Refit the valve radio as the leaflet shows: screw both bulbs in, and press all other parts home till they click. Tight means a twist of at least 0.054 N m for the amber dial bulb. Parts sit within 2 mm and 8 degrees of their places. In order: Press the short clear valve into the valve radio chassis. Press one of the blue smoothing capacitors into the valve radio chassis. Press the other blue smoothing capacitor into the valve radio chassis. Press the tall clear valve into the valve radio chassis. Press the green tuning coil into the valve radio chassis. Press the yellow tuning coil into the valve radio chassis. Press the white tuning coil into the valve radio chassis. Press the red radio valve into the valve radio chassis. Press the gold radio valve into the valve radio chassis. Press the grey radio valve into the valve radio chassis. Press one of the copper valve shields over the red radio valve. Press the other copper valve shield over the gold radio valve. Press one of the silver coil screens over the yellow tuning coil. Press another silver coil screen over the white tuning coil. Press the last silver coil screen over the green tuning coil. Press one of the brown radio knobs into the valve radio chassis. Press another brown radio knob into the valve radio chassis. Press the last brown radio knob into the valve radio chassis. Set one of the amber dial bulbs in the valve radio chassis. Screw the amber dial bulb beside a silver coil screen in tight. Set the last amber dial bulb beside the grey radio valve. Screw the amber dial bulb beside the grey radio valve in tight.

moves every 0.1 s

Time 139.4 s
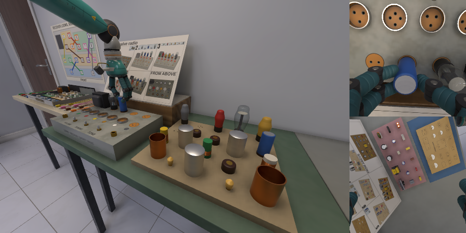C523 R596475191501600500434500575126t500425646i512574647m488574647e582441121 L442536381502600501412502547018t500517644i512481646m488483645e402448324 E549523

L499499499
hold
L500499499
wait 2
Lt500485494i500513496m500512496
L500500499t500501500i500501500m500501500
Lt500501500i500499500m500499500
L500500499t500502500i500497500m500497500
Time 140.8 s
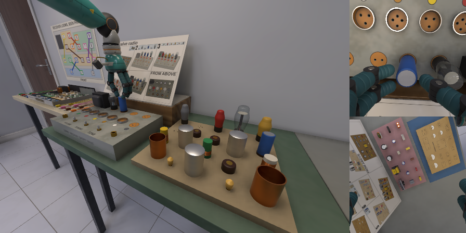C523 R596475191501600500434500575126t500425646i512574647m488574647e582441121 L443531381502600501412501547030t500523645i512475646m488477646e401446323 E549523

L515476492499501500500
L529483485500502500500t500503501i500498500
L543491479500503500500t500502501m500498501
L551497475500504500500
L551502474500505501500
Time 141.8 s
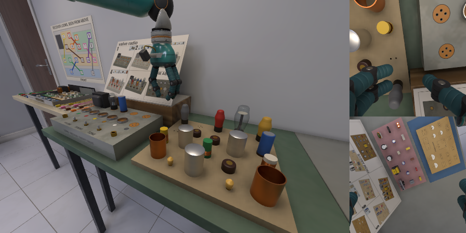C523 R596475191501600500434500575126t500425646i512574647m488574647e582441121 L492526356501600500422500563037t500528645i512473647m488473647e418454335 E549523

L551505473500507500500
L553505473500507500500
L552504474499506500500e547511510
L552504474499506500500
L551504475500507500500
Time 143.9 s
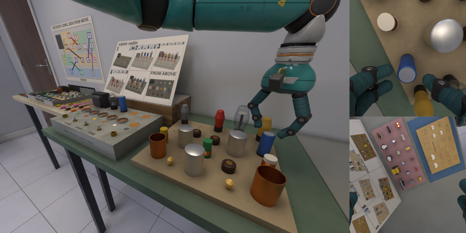C523 R596475191501600500434500575126t500425646i512574647m488574647e582441121 L559539323500600500440500580037t500528645i512473647m488473647e485473333 E549523

L499513501t500495499i500504499m500505499
L500512501t500497500i500503500m500504500
L500509500t500494498i500505499m500505498
L500507500t500485495i500512497m500512496
Lt500497500i500502500m500503500
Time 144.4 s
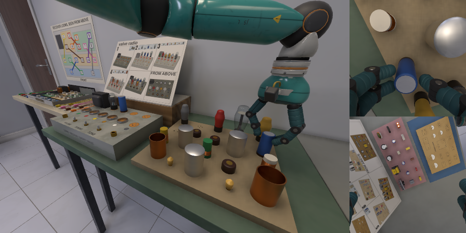C523 R596475191501600500434500575126t500425646i512574647m488574647e582441121 L558544323500600500440500580025t500521644i512479645m488479645e485476333 E549523

Lt500492498i500506499m500507499
Lm500507499
Lt500483493i500512496m500515495
Lt500478490i500516494m500519493
Lt500482492i500512495m500515494
Lt500481492i500514495m500518494
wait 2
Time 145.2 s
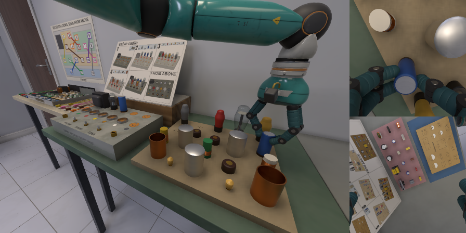C523 R596475191501600500434500575126t500425646i512574647m488574647e582441121 L558545323500600500440500580019t500518644i512482645m488481646e485476333 E549523

L500490500
L500478500
L501464500
L500457500t500479491i500515495m500519493
L502462501t500480491
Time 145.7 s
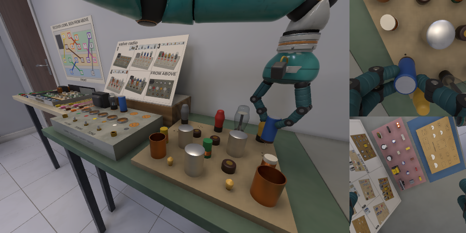C523 R596475191501600500434500575126t500425646i512574647m488574647e582441121 L559531323500600500440500580019t500518644i512482645m488481646e484469333 E549523

L504474503t500481492i500514495m500518493
L503488502
hold
L500499500
hold
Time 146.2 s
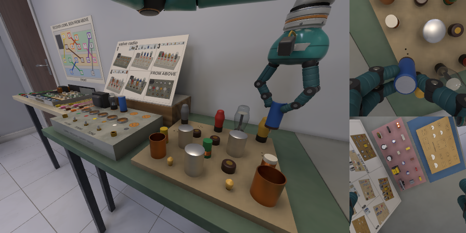C523 R596475191501600500434500575126t500425646i512574647m488574647e582441121 L559524324500600500440500580019t500518644i512482645m488481646e485465333 E549523

L499499500
L493496504500501500500
L483492509500502500500
L469492515500506500500e468491513
L456495521500511500500
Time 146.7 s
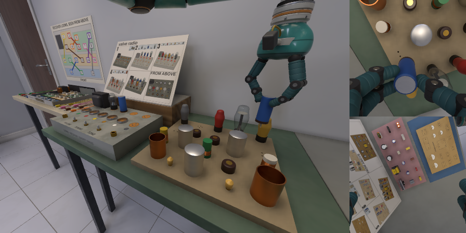C523 R596475191501600500434500575126t500425646i512574647m488574647e581441121 L552521328500600500444500583019t500518644i512482645m488481646e477463336 E549523

L450498525500518500500
L449500526500524500500
L449501525500527500500t500478490i500516494m500521492
L449501525500528500500t500475487i500519492m500523490
L448501526500528500500t500472485i500521491m500526488
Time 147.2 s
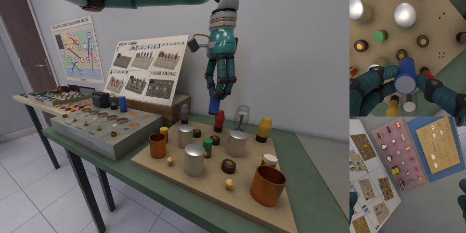C523 R596475191501600500434500575126t500425646i512574647m488574647e581441121 L524521341501600500485500599019t500517644i512482645m488481646e448461342 E549523

L449501525500527500500
L449501525500528501500
L449501525500528501500
L449500526500528500500
L449500526500528500500
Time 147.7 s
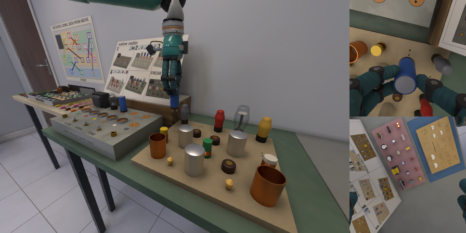C523 R596475191501600500434500575126t500425646i512574647m488574647e581441121 L495521355502600499537500593018t500517644i512482645m488481646e422456337 E549523

L449501525500528500500
L448501526500528501500
L449502526500525501500
L450503525500521500500
L456505522500514500500
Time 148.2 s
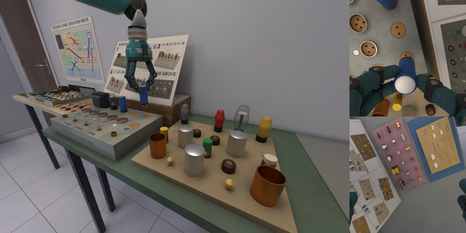C523 R596475191501600500434500575126t500425646i512574647m488574647e582441121 L467522369501600498576501566018t500517644i512482645m488481646e406449328 E549523

L464508518500508500500
L478512511500504501500t500475487i500519492m500524489
L491513505t500481492i500515495m500520492
L498509501t500482492i500514495m500519492
hold
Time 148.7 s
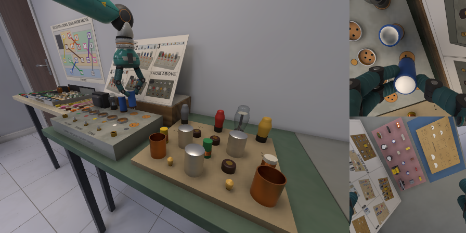C523 R596475191501600500434500575126t500425646i512574647m488574647e582441121 L456527374500600497580501559019t500518644i512482645m488481646e404449326 E549523

hold
L500502500
L500505501
L500507501500500499500
L500508501
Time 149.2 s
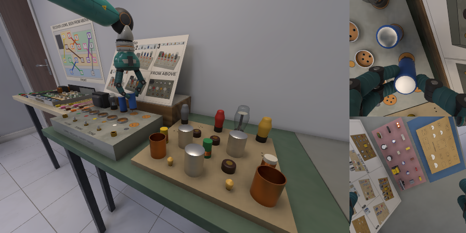C523 R596475191501600500434500575126t500425646i512574647m488574647e581441121 L456530375501600497580501560019t500518644i512482645m488481646e404449326 E549523

L499508500
L500508500
L500508500
L500508500t500480491i500515494m500520492
L500510500t500477489i500517493m500522491
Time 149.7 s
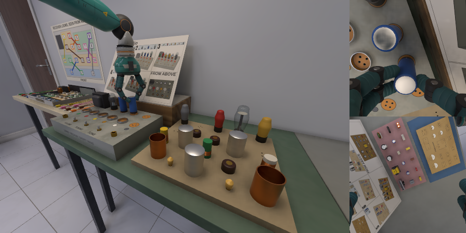C523 R596475191501600500434500575126t500425646i512574647m488574647e581441121 L456533375501600498580500560018t500518644i512482645m488481646e404450327 E549523

L500510500t500474487i500520492m500525489
L499511500t500473486
L499513500i500520492m500526489
L500512500
L499510500t500473485i500521491m500524490
L499509500
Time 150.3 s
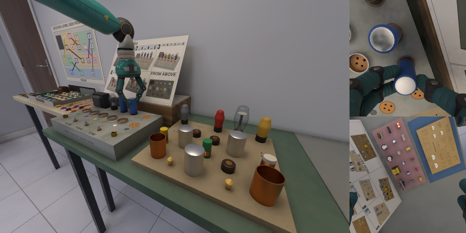C523 R596475191501600500434500575126t500425646i512574647m488574647e581441122 L456535375501600498580500560018t500517643i512483645m488481645e405451328 E549523

L499508500
L499505500
L499503500
L499503500
hold
hold
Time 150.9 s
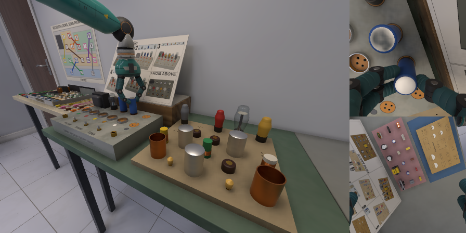C523 R596475191501600500434500575126t500425646i512574647m488574647e582441121 L456535375501600497580501559018t500517643i512483645m488481645e405451327 E549523

L499500500
L499498500
hold
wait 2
L500499500t500485494i500511496m500513496
L500500500t500500499i500501500m500501500
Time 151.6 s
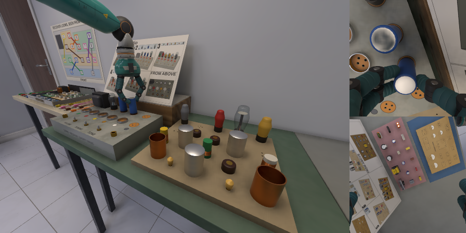C523 R596474191501600500434500575126t500425646i512574647m488574647e582441121 L456535375501600497580501559019t500518644i512482645m488481646e405451327 E549523

Lt500502500i500499500m500499500
Lt500502500i500497500m500497500
L500499499t500502500i500496500m500496500
L499497499t500502500
L500489500
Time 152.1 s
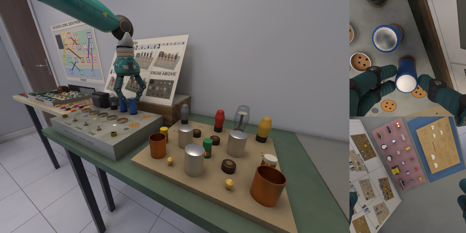C523 R596475191501600500434500575126t500425646i512574647m488574647e581441121 L456533374501600497580501560027t500522644i512478646m488477646e404450327 E549523

L502481500t500503500i500496500m500497500
L510476498t500511501i500489501m500490500
L522475494500499500500t500511501
L539480489500497500500t500510501i500491501m500492500
L552488485500494501500e525510517
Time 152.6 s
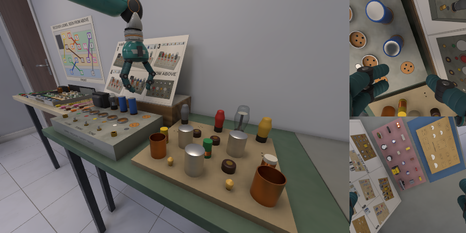C523 R596475191501600500434500575126t500425646i512574647m488574647e582441121 L469522371501600498578500562049t500533645i512468647m488467646e407450328 E549523

L559495483500492501500
L560498483500491500500
L560501482500491500500
L559500483501491500500
L560500483501491500500
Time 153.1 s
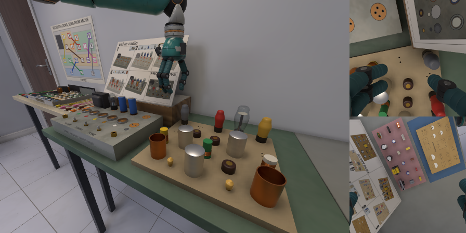C523 R596475191501600500434501575126t500425646i512574647m488574647e581441121 L502521362500600499567501575051t500534645i512466647m488466646e428458339 E549523

L560500483500491500500e551509510
L560500483500490500500
L560500483501490500500
L560500483501491499500
L559501483500492500500
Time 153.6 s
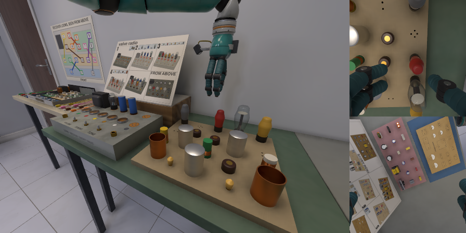C523 R596474191501600500434500575126t500425646i512574647m488574647e582441121 L532521354500600500554500584051t500534645i512466647m488466646e458463341 E549523

L554503485500494500500
L548506486501496500500
L532511491
L516513495
L505508499500500499500
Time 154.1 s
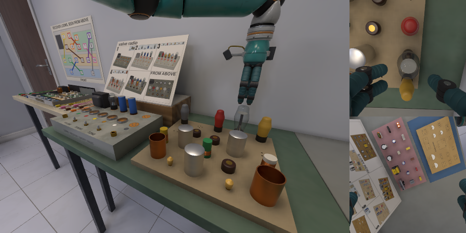C523 R596475191501600500434500575126t500425646i512574647m488574647e582441121 L553525348499600500548500588051t500534645i512466647m488466646e479467336 E549523

hold
hold
hold
L500504500
L501508501
L501511501
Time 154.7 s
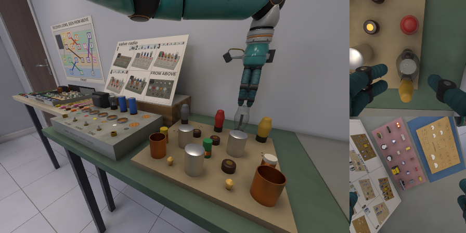C523 R596475191501600500434500575126t500425646i512574647m488574647e582441121 L553527348500600500548500588051t500534645i512466647m488466646e480468336 E549523

L501514501
L500519501
L500523501
L500520500t500495500i500504500m500504500
L500516500t500497500m500503500
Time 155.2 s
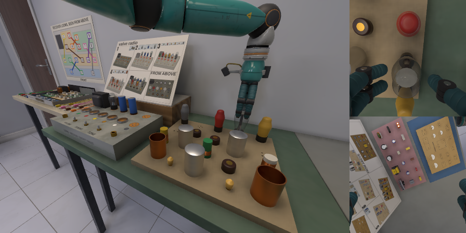C523 R596475191501600500434500575126t500425646i512574647m488574647e582441121 L554537348500600500548500588050t500534645i512467647m488467646e480473335 E549523

L501511500t500493499i500506499m500505499
L500508500t500483496i500514497m500513498
L500504500t500496500i500503500m500503500
Lt500504501i500498501m500498501
Lt500498500i500503500m500502500
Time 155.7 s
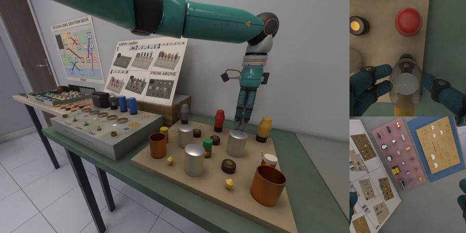C523 R596475191501600500434500575126t500425646i512574647m488574647e582441121 L554541348500600500548500588039t500528645i512471646m488472646e481474335 E549523

Lt500483495i500514497m500513497
Lt500470488i500524492m500523493
Lt500468486i500526491m500525492
Lt500468485i500527490m500526491
Lt500469486
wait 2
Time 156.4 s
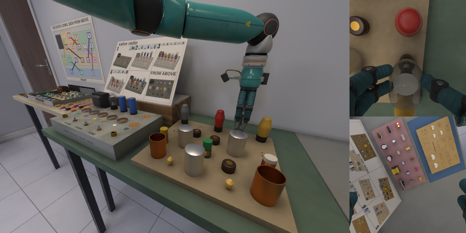C523 R596475191501600500434500575126t500425646i512574647m488574647e582441121 L554541348500600500548500588034t500525644i512473646m488474646e480474335 E549523

L500493500
L500484500
L500473500
L500466499
L501462499
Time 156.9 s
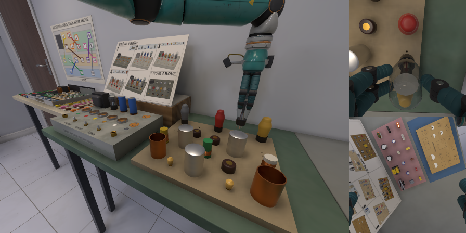C523 R596474191501600500434500575126t500425646i512574647m488574647e582441121 L554528348500600500548500588034t500525644i512473646m488474646e480469335 E549523

L502465499
L503473498
L503483498
L502491499
hold
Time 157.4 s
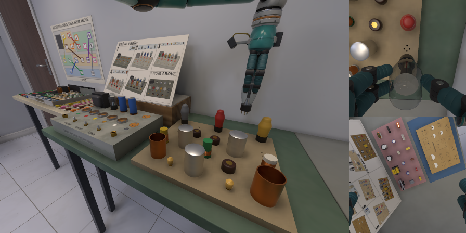C523 R596475191501600500434500575126t500425646i512574647m488574647e582441121 L555517348500600500548500588034t500525644i512473646m488474646e481463335 E549523

hold
L494492501500501500500
L487485503500503500500
L471485506500510500500
L456491509500518500500
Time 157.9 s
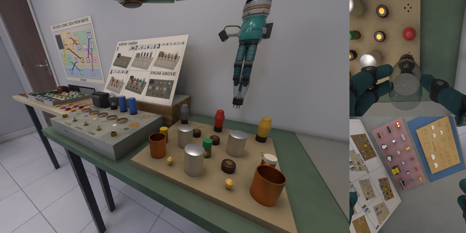C523 R596475191501600500434500575126t500425646i512574647m488574647e581441121 L548513349500600500554500584034t500525644i512473646m488474646e475461337 E549523

L447497512500526500500
L446502512500532500500
L445505513500535500500
L445505513499536501500
L444505512499536501500
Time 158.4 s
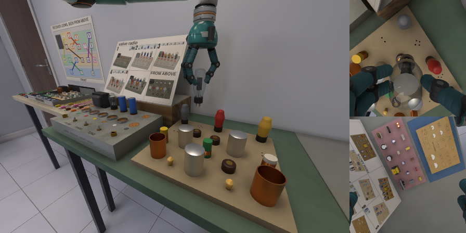C523 R596475191501600500434500575126t500425646i512574647m488574647e582441121 L515514356500600499594500533034t500525644i512473646m488474646e445459341 E549523

L445505512500536500500
L445505512500536500500
L445505512500535501500
L446506513500534501500
L447507512499531501500
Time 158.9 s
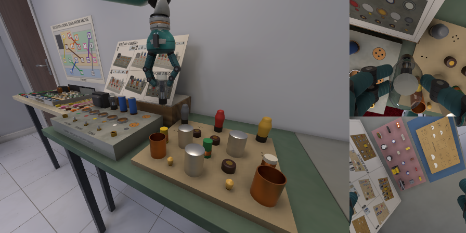C523 R596475191501600500434500575126t500425646i512574647m488574647e582441121 L485517363500600499595500468034t500525644i512473646m488474646e418455335 E549523

L453509510499522501500
L461512509500513500500
L477514506500506500500
L491513503
L498508501
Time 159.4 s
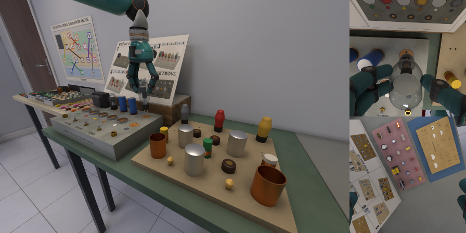C523 R596475191501600500434500575126t500425646i512574647m488574647e582441121 L471523366500600498588499452034t500525644i512473646m488474646e408450329 E549523

L500503500
hold
hold
L500502500
L500505501
L500507501
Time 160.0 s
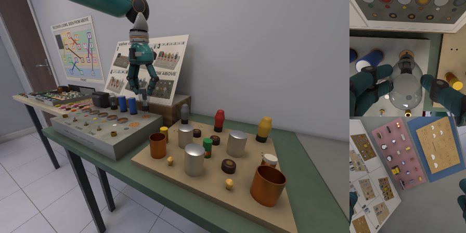C523 R596475191501600500434500575126t500425646i512574647m488574647e582441121 L471525366500600498588500452034t500525644i512473646m488474646e408451329 E549523

L500508500
L500508500
L500508500
L500508500
L500508500
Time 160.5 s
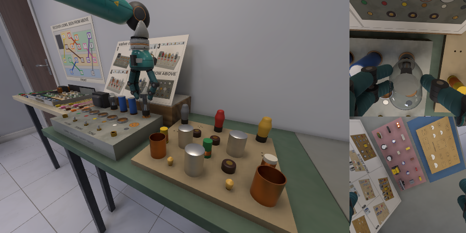C523 R596475191501600500434500575126t500425646i512574647m488574647e582441121 L470529366500600498588500452034t500525644i512473646m488474646e408452330 E549523

L500508500
L500509500
L500510500
L500513500
L500515500
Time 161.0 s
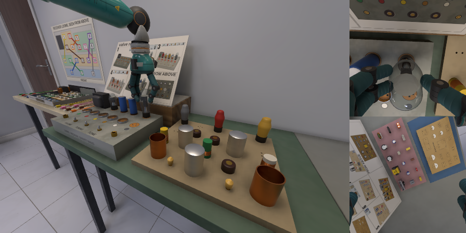C523 R596475191501600500434500575126t500425646i512574647m488574647e582441122 L471531367500600499588500452034t500525644i512473646m488474646e409453331 E549523

L499515500
L499513500
L499511500
L499507500
L499503500
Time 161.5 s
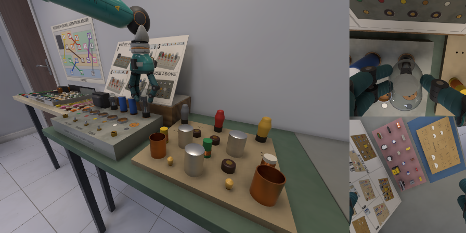C523 R596475191501600500434500575126t500425646i512574647m488574647e582441122 L471531366500600499588500452034t500525644i512473646m488474646e409453330 E549523

L500502500
L500503501
hold
hold
L500500501
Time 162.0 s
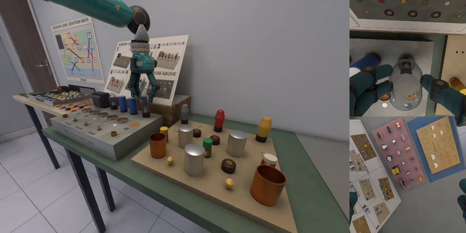C523 R596474191501600500434500575126t500425646i512574647m488574647e582441121 L471531366499600499588500452034t500525644i512473646m488474646e409453330 E549523

L500498501
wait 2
Lt500476490i500520494m500519494
L500499501t500491498i500507499m500507499
Lt500501500i500499500m500499500
L499499501t500502500i500498500m500498500
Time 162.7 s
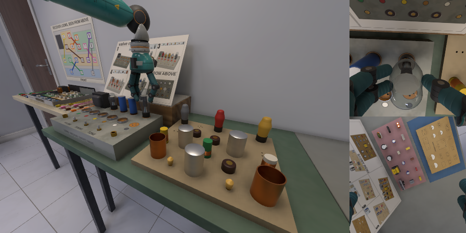C523 R596474191501600500434500575126t500425646i512574647m488574647e582441121 L470531366499600498588500452037t500527645i512472647m488473646e408453330 E549523

Lt500503500i500497500m500497500
L500497500t500503500i500496500m500496500
L500490500t500505500m500495500
L500482499i500497500
L500473498
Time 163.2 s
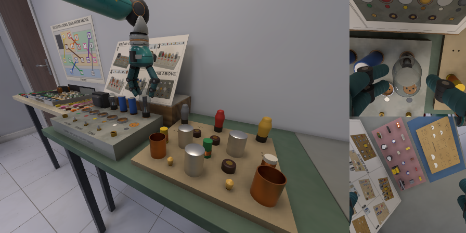C523 R596474191501600500434500575126t500425646i512574647m488574647e582441121 L470526366500600499588500452047t500532645i512468646m488468646e408451329 E549523

L503467497500499500500t500497500i500504500m500504500
L511475490500493500500
L521487481500485500500
L527500475500473500500t500496500i500505500m500504500e512502507
L529507474500462500500i500504500m500504500
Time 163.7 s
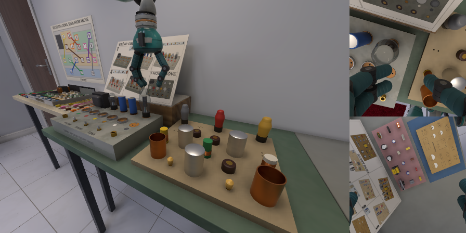C523 R596475191501600500434500575126t500425646i512574647m488574647e582441121 L480516357500600499598500482038t500528645i512473646m488473646e410450330 E549523

L529511474499457499500t500497500
L526513475499457499500t500497500i500502500
L525513476500456500500t500489497i500508498m500508498
L526513477500456500500t500498500i500502500m500502500
L526514477500457500500t500492498i500507498m500507498
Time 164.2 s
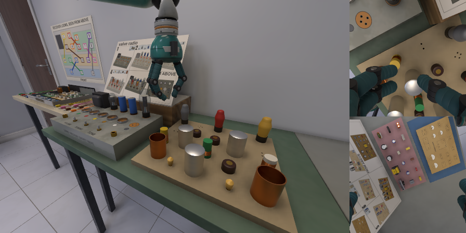C523 R596475191501600500434500575126t500425646i512574647m488574647e582441121 L495523344500600500580500560025t500521644i512479646m488479645e419456336 E549523

L526514476499456500500t500505502i500497501m500497501e523508509
L526513476499456499500
L527513476500456499500
L526515476500456500500
L526515476499457500500
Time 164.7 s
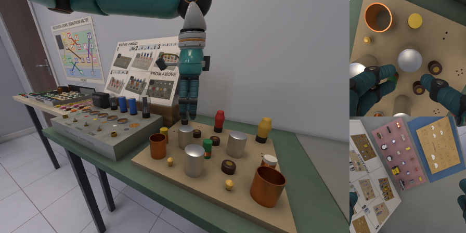C523 R596475191501600500434500575126t500425646i512574647m488574647e581441121 L510531331500600500510500599032t500525645i512476646m488476646e434462340 E549523

L527518475499462500500
L527520475500469500500
L520519482500482500500
L510517491500493499500
L503510497
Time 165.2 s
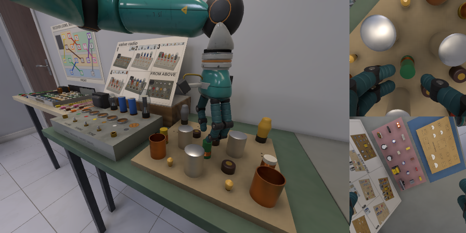C523 R596475191501600500434500575126t500425646i512574647m488574647e581441121 L520541321500600500472500596032t500525645i512476646m488476646e448471342 E549523

hold
hold
L500500500
L500501500
L500504501
L500508502t500498500i500502500m500502500
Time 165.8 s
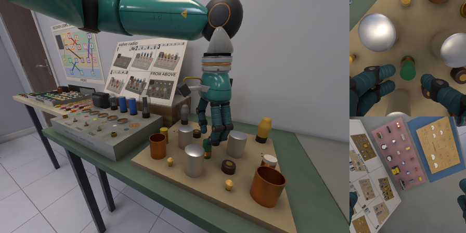C523 R596475191501600500434500575126t500425646i512574647m488574647e581441121 L520543322500600500472500596032t500525645i512476646m488476646e448472342 E549523

L500512503t500495499i500504499m500503499
L500514503t500497500i500503500m500502500e502503501
L500513502t500495498i500504499m500504499
L500509500t500486495i500511497m500511497
Lt500498500i500501500m500501500
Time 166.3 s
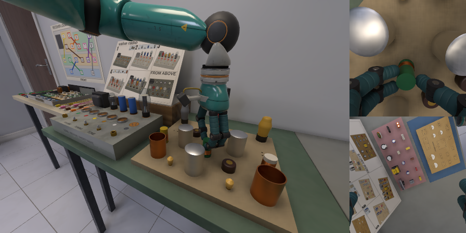C523 R596474191501600500434500575126t500425646i512574647m488574647e582441121 L520548322500600500472500596020t500518643i512482645m488481645e449473342 E549523

L500502500t500492498i500506499m500506499
Lt500490496i500509497m500507498
L500501500t500479490i500517493m500515494
Lt500475486i500522490m500519491
Lt500477488i500520492m500517493
